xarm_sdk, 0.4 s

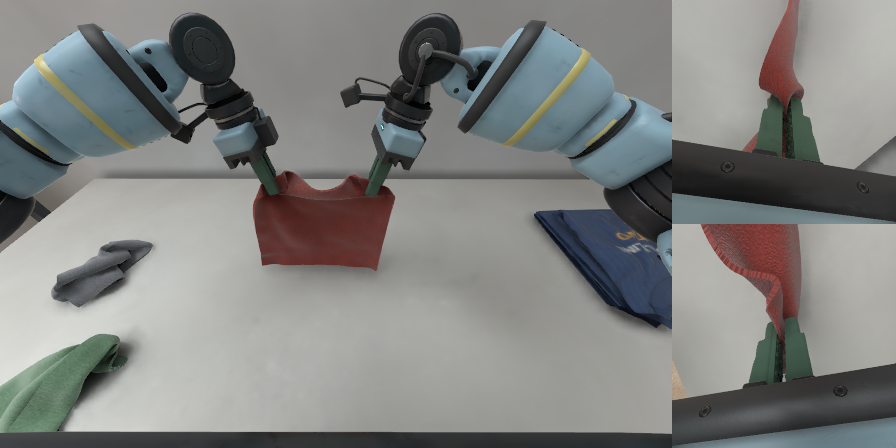R 538 -66 1063, -6 26 -96, 100 2 -6, 5. L 543 118 1062, -5 -26 -96, 100 0 -5, 5. Base. Head 0 46. Camera 191 0 1321, 70 0 -72, 0 -100 0
right.set_servo_cartesian([538.4, -66.2, 1062.7, -176.6, -15.2, 90.1])
right.set_gripper_position(38)
left.set_servo_cartesian([543.2, 118.2, 1062.3, -177.0, 15.0, 90.5])
left.set_gripper_position(40)
base.move(0.0, 0.0, 0.0)
head.move(0.1, 45.7)

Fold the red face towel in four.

right.set_servo_cartesian([516.3, -66.9, 1036.7, -174.6, -14.5, 89.4])
right.set_gripper_position(0)
left.set_servo_cartesian([521.5, 118.5, 1037.2, -175.0, 14.5, 90.9])
left.set_gripper_position(32)
base.move(0.1, 0.0, 0.0)
head.move(0.1, 45.8)
